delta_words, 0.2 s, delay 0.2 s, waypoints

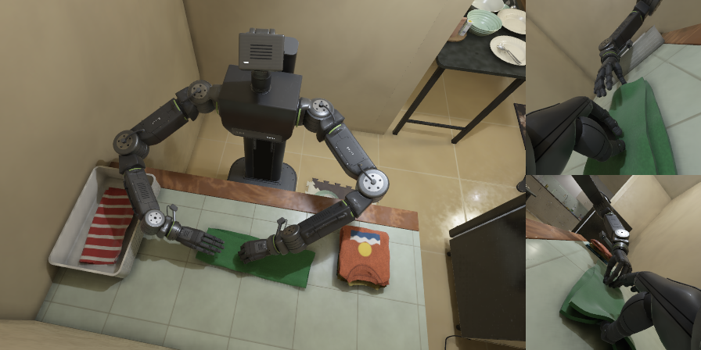R -172 1018 261, 45 88 -14, 84 -47 -25, 74, tips 11 23 103, 20 108 94, 3 112 99, -12 108 94, -28 97 79. L -35 1027 230, -36 93 -6, 92 37 15, 6, tips 13 -30 104, 18 -48 105, 3 -49 105, -11 -49 102, -23 -51 92. Base. Camera 1909, 2 89 46, 100 -2 0

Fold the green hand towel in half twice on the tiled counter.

R left 8 down 7 away 1 close 1t500500500i501500500m500500500r500499500l500500500 L right 0 open 1t500500500m500501500r500500500l500500500 B500500500
